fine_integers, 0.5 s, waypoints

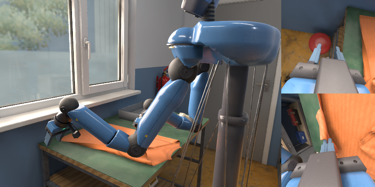R 345 93 77, 14 57 -81, -2 -81 -58, 3. L 609 393 153, 56 -10 -82, -17 -99 0, 45. Base. Camera -94 996 546, 41 -89 -20, -91 -42 2
34538,9272,7716,-25177,793,-1746,346,60933,39274,15316,29378,-2438,9251,4550,0,0,0

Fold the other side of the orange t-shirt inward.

32713,11857,7725,-25145,-107,-1437,0,60906,39308,15320,29370,-2438,9258,4550,1038,-308,-672
